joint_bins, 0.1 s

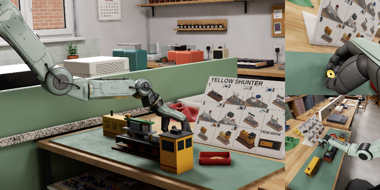R joints 25 28 57 -20 -50 32, 694 -325 34, 4 -4 -100, 66 -75 6, 19, tips 20 38 148, 31 76 149, 8 77 149, -13 48 79. Torso joints 787. Camera -829 -1331 532, 78 60 -17, 60 -80 -4

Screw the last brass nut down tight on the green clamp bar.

128 128 128 128 128 128 2 128 128 128 128 128 128 128 128 128 128 128 127 128
